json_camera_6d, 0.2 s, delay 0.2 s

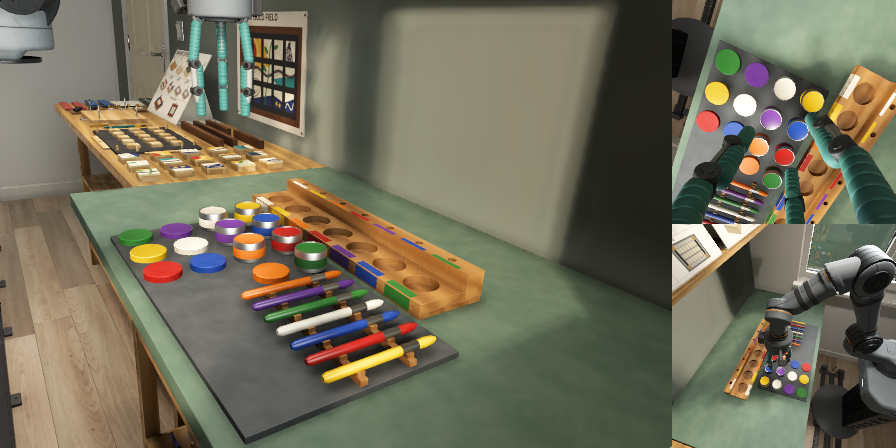R -190 -199 871, -4 94 34, -19 -34 92, 66. Base. Camera 1158, 5 -94 -34
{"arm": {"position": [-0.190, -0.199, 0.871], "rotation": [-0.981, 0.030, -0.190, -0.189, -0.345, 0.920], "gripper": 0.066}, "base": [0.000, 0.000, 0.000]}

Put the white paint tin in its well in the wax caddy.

{"arm": {"position": [-0.219, -0.191, 0.893], "rotation": [-0.998, -0.016, -0.062, -0.053, -0.351, 0.935], "gripper": 0.062}, "base": [0.000, 0.000, 0.000]}
